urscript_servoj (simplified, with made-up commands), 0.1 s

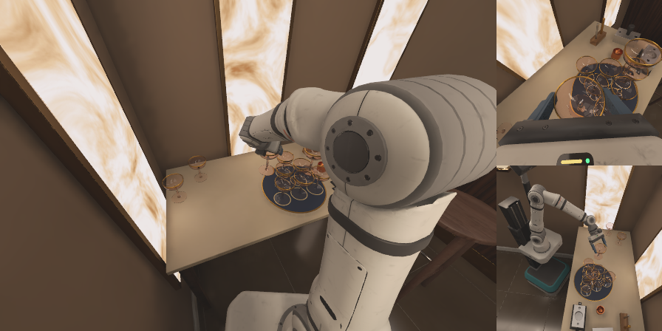R joints -22 7 114 125 -38 85, 596 93 262, 64 -29 -71, -41 -91 0, 89. Torso joints 380. Base. Head 3 40. Camera 9 154 662, 77 3 -64, 4 -100 0
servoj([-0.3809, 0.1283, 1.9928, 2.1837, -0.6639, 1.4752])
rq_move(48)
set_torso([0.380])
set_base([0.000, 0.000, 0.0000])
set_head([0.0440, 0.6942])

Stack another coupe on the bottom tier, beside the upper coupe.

servoj([-0.2767, 0.0937, 1.9955, 2.2120, -0.6633, 1.4089])
rq_move(61)
set_base([0.000, 0.000, 0.0001])
